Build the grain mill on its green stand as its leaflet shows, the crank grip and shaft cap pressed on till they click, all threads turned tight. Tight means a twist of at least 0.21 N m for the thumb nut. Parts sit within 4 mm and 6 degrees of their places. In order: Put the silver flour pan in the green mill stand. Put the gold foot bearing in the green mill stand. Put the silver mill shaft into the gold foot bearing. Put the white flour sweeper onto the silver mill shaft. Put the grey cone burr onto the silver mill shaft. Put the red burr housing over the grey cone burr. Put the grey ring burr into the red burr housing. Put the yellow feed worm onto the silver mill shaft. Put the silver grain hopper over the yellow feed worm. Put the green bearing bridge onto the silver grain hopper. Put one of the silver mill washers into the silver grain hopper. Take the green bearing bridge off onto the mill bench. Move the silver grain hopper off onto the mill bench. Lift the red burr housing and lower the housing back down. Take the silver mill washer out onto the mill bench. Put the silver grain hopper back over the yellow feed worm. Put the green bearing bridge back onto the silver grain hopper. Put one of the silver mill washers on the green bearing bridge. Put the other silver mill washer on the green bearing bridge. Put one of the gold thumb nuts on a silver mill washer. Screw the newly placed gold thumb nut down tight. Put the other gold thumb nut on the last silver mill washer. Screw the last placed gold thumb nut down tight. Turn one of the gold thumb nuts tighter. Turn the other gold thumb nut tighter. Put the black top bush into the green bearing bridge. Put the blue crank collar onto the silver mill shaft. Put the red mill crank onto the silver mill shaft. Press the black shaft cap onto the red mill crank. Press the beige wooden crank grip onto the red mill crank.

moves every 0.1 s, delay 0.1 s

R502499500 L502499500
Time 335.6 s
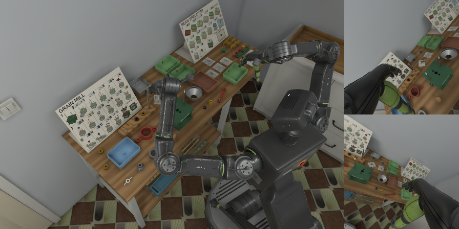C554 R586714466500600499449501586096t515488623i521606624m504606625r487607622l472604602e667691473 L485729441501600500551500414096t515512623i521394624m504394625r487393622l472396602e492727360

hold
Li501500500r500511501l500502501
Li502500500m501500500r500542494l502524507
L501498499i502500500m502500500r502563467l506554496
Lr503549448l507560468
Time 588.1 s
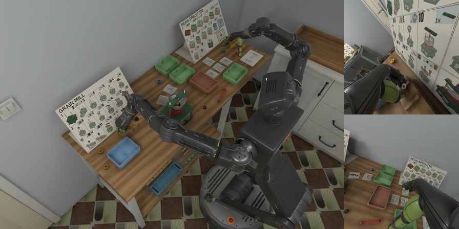C554 R580741539480597484438500578096t515488623i521606624m504606625r487607622l472604602e672734528 L426811451500600500579500561010t515465625i524438626m506442626r490460566l479461559e494747407

L500497498t500496498i499503499m500502498
L501492498t501493496i499505498m500504497r500499498l500500498
L504486499500501500500t501493497r500500497l501500497
L511478501500503500500i499505499r500500497
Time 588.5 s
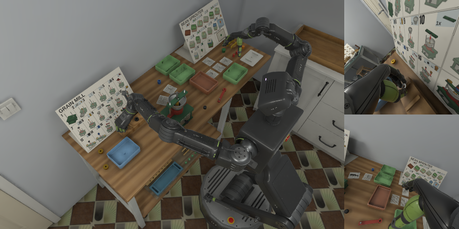C554 R580741539480597484438500578096t515488623i521606624m504606625r487607622l472604602e672734528 L426809451500600500579500561008t515464624i524438625m506443625r490460565l478461559e494746407

L518471503500505500500m500503499r500500497l501499498e498475486
L525464504500507500500t500493498r500500497l500500498e499469482
L531459505500509500500e500469481
L533457506500510500500r500500497l500500498e502470482
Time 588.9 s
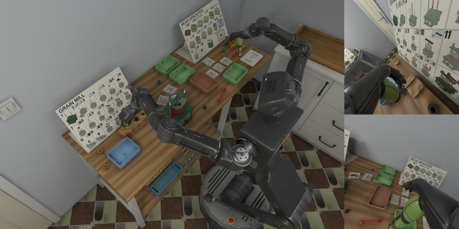C554 R580741539480597484438500578096t515488623i521606624m504606625r487607622l472604602e672734528 L435795453500600500584500554007t515464624i524439626m506443625r490460561l479460555e493735401

L533457506500510499500e504473486
L533457506500510499500e506474488
L533457506500510499500r500499499l500499499
L535460507500510499500
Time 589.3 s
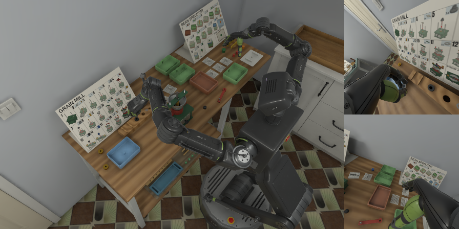C554 R580741539480597484438500578096t515488623i521606624m504606625r487607622l472604602e672734528 L448779456500600500591500543007t515464624i524439626m506443625r490460559l479460553e495723393

L537466508500511499500
L541476509500512500500r500499499l500499499
L546485509500513500500e506486496
L549493510500514499500e506488498
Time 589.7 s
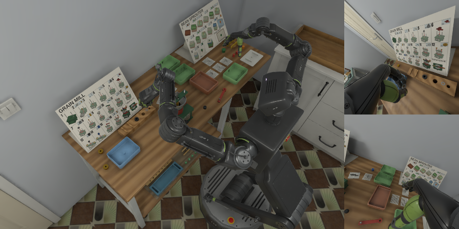C554 R580741539480597484438500578096t515488623i521606624m504606625r487607622l472604602e672734528 L467764461500600500597500524007t515464624i524439626m506443625r490459558l478459552e498715390

L550498511500515499500e505491501
L546501510500514499500e504494503
L540503508500512499500
L528505505500509499500
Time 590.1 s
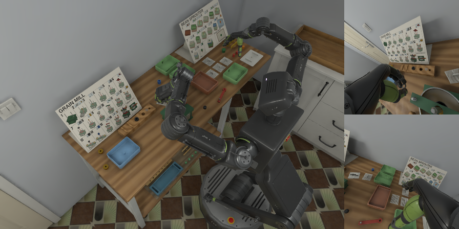C554 R580741539480597484438500578096t515488623i521606624m504606625r487607622l472604602e672734528 L487764466500600500600500503007t515464624i524439626m506443625r490458557l478459552e500710390

L515505502500505500500
L506503500
hold
L500499498501500499500
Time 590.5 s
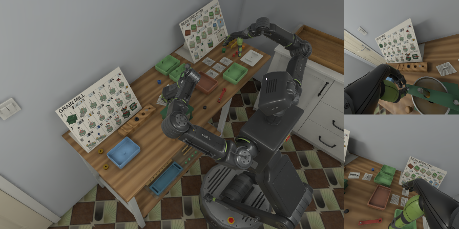C554 R580741539480597484438500578096t515488623i521606624m504606625r487607622l472604602e672734528 L494766467500600500600500497007t515464624i524439626m506443625r490458557l478459552e500710391

hold
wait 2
L500499499
L500500499t499493498i500504499
L501502498
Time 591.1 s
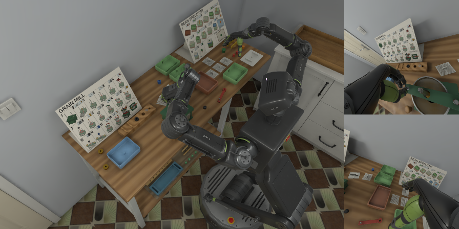C554 R580741539480597484438500578096t515488623i521606624m504606625r487607622l472604602e672734528 L494766467501600501600499497007t515464624i524439626m506443625r490458557l478459552e500710391

L501503498
L501503498501500501500
L501502498
Lt502497499m500500501l501500501
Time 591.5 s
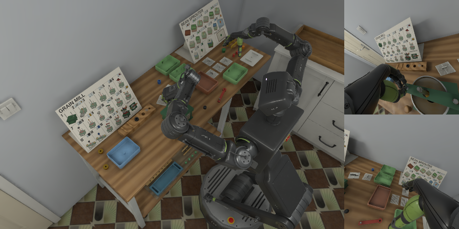C554 R580741539480597484438500578096t515488623i521606624m504606625r487607622l472604602e672734528 L494767467500600501600500497005t513462624i524439626m506445624r490458557l478459552e500711391

Lr500500501l501501501
hold
Lt502496499m500500499r500500501l500501501
L500499498
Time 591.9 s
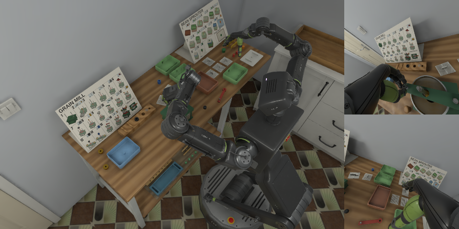C554 R580741539480597484438500578096t515488623i521606624m504606625r487607622l472604602e672734528 L494767467500600501600500497006t514463624i524439626m506445625r490458558l479459553e500711391

L501499497501500502500
L501499497502500502500
hold
L500500498
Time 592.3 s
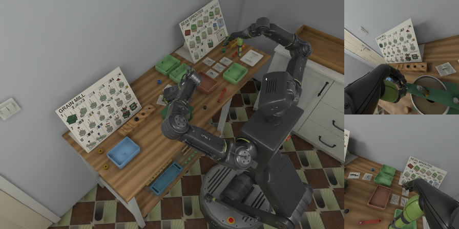C554 R580741539480597484438500578096t515488623i521606624m504606625r487607622l472604602e672734528 L494767466498600503600502497006t514463624i524439626m506445624r490458559l478460553e500711390

L500501498
L499501498
L499500498
hold
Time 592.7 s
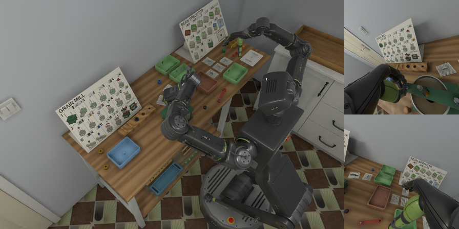C554 R580741539480597484438500578096t515488623i521606624m504606625r487607622l472604602e672734528 L494768466498600503600502497006t514463624i524439626m506445624r490458559l478460553e499711390

L500500498
L500501498t503496499i499505498r500500501
hold
L500501499
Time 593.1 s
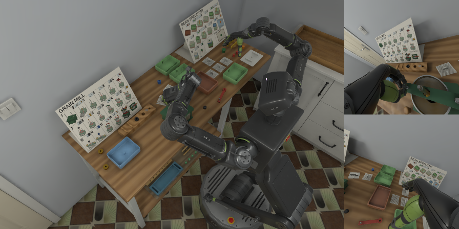C554 R580741539480597484438500578096t515488623i521606624m504606625r487607622l472604602e672734528 L494768466498600503600502497006t514463624i524439626m506445624r490458559l478460553e499711390

L500501499
L501502499
hold
L500501499t500495499i499502500m500501500
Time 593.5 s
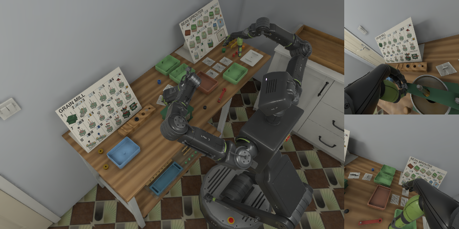C554 R580741539480597484438500578096t515488623i521606624m504606625r487607622l472604602e672734528 L494769466498600503600502497005t515462624i524440625m506445624r490458560l478460554e499712390

Lt499498499
Lt499499500l500500501
hold
hold
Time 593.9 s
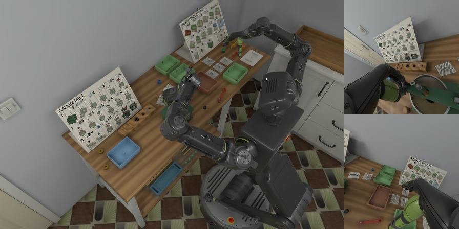C554 R580741539480597484438500578096t515488623i521606624m504606625r487607622l472604602e672734528 L494770466498600503600502497001t515460623i523442625m506446624r490458560l478460554e499712390

hold
L500499498t501498500
hold
L499499498
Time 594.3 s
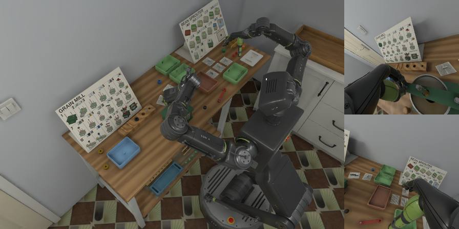C554 R580741539480597484438500578096t515488623i521606624m504606625r487607622l472604602e672734528 L494770466498600503600502497001t515460624i523442625m506446624r490458560l478460554e499712390

L499499498t500498499i500502499
hold
Li500501500m500501500
L500499498
Lt500499500m500500501
Lt500501500i500499500m500498500
Lt500503500i500497500m500496500
Lt500505500i500495500m500494500
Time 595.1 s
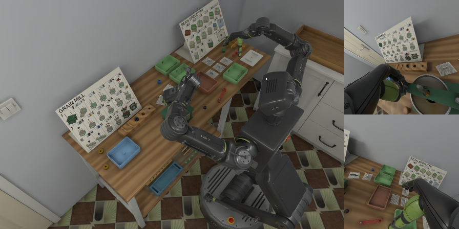C554 R580741539480597484438500578096t515488623i521606624m504606625r487607622l472604602e672734528 L494770466498600503600502497003t516461624i524441625m506445624r490458560l478460554e499712390

Lt500512500i500491500m500489500r500500502l500500502
Li500494500m500490500r500501504l500501504
Li500496500r500501505l501501504
Lm500497501r500501503
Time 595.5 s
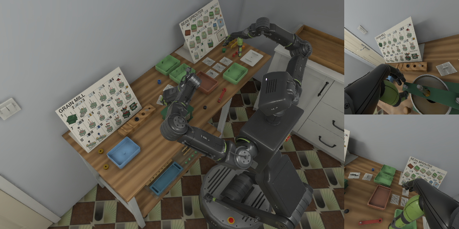C554 R580741539480597484438500578096t515488623i521606624m504606625r487607622l472604602e672734528 L494770466498600503600502497022t516471624i524434625m506435624r490459562l478460556e499712390

Lr500500502
Ll500500501
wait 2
L500494499
L500488499
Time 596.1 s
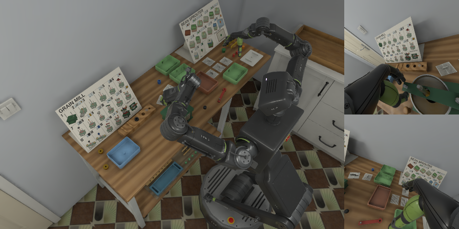C554 R580741539480597484438500578096t515488623i521606624m504606625r487607622l472604602e672734528 L494770466498600503600502497026t516474624i524432625m506432625r490459566l479461560e499712390

L500483498
L500481498e506491498
L500482498
L501486498
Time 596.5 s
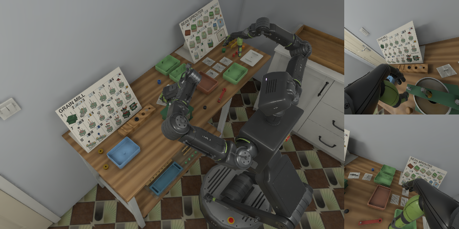C554 R580741539480597484438500578096t515488623i521606624m504606625r487607622l472604602e672734528 L494762466498600503600502497026t516474624i524432625m506432625r490459566l479461560e500709389

L500492498
hold
hold
L500499499
hold
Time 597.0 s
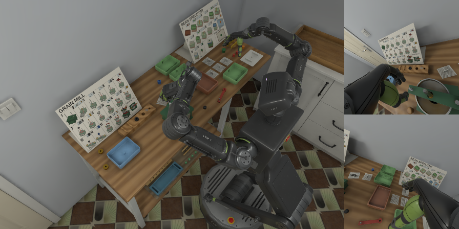C554 R580741539480597484438500578096t515488623i521606624m504606625r487607622l472604602e672734528 L494760466498600503600502497026t516474624i524432625m506432625r490459566l479461560e501708388

Lt499504502i499494502m500504498
Lt499516503i498482503m499516486
Lt500528501i495472501m499524467
Lt501531498i494471497m500518457
Lt500523496i494481495m501507467
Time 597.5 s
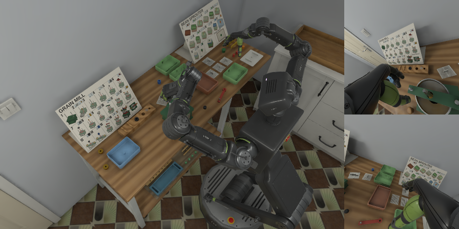C554 R580741539480597484438500578096t515488623i521606624m504606625r487607622l472604602e672734528 L494760466498600503600502497037t515484627i522419628m506444615r490459566l479461560e501708388

Lt500512497m501501486
Lm500500495
Lm500499498
Lm500499498
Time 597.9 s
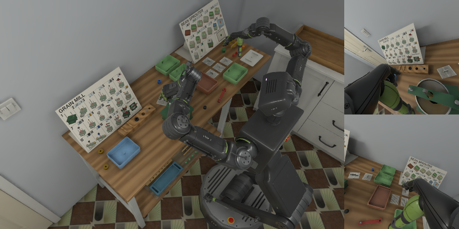C554 R580741539480597484438500578096t515488623i521606624m504606625r487607622l472604602e672734528 L494760466498600503600502497069t515512623i515399625m506457576r490459566l479461560e501708388

hold
hold
L495497501500504501500t500494501i500502500
L490495504500510501500t500484501i500511500
L485494507500514500500t500484499
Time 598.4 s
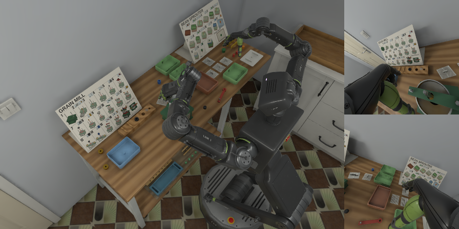C554 R580741539480597484438500578096t515488623i521606624m504606625r487607622l472604602e672734528 L492759467498600503600503492064t515508624i515402626m506456574r490459566l479461560e501708388

L482493508500516500500t500487494i500507498
L481492509501518501500t500488486i499509487
L481493510501518501500t500490485i500512482
L480492510500518501500t501489489i501509485e495506494
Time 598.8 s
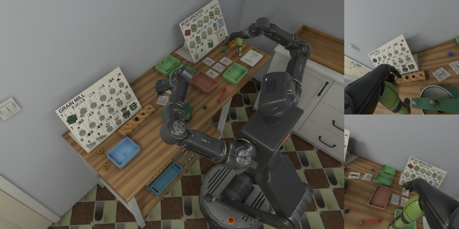C554 R580741539480597484438500578096t515488623i521606624m504606625r487607622l472604602e672734528 L485757471498600503596503471040t515490618i515414622m506456574r490459566l479461560e499711385

L480493510500519501500t502488495i502509494e496506495
L481501509501518501500t501490498i501510499
L481511509501518501500t501490499i502512500
L481524509501518501500i501505500
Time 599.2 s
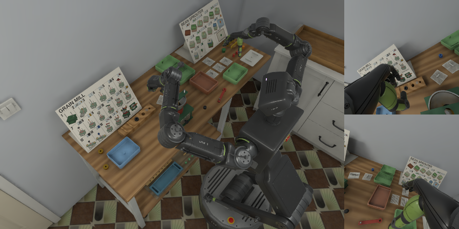C554 R580742539480597484438500578096t515488623i521606624m504606625r487607622l472604602e672734528 L477756475498600504584504446018t517476607i517429608m506456574r490459566l479461560e496715383

L481536509501517501500i500504500
L481544509501517501500t500504500i500502499e490526501
L482548509500517501500t500499498i502510496m500500498r500500499l500500498
L482549509500516501500t500499500i500501500m500500501r500501500l501500500
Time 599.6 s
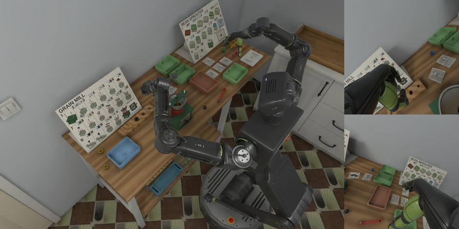C554 R580741539480597484438500578096t515488623i521606624m504606625r487607622l472604602e672734528 L467773481498600504564505423011t517472606i518436607m506456574r490459566l479461560e492725382

L482550509501516500500t501493498i501506498m500500499r500500499l500500499
L483548509501517500500t500499501i499496502m500500501r500500501l500500501
L484547508501516501500t500501501e497531512
L486539507501513501500e499526514
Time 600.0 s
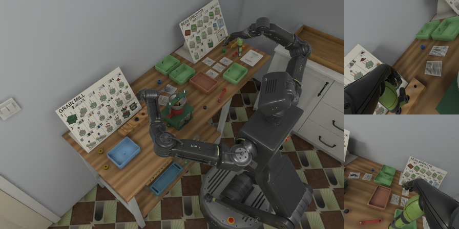C554 R580741539480597484438500578096t515488623i521606624m504606625r487607622l472604602e672734528 L459795485499600505543505410005t518468606i518439607m506457574r491460565l479461559e489740386

L489530506501511501500e501522512
L494516503e501513507
L499505500e500507503
Le500502500
